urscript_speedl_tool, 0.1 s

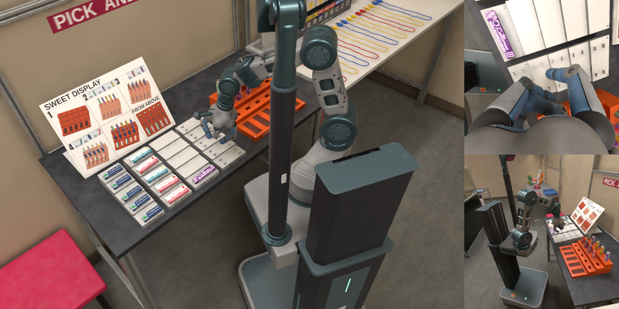R -112 926 1001, -26 96 7, 31 1 95, 0, tips 0 23 127, 24 0 158, 0 -18 94, -24 0 158. Base. Camera 1875, -4 71 70, 100 6 0

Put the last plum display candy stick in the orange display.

speedl(in_tool([-0.009, -0.111, 0.016, 0.44, -0.15, 0.54]), a=5)
rq_move(255)
set_thumb([0.000, 0.000, 0.000])
set_index([0.000, 0.000, 0.000])
set_middle([0.000, 0.000, 0.000])
set_ring([0.000, 0.000, 0.000])
set_base([0.000, 0.000, 0.00])
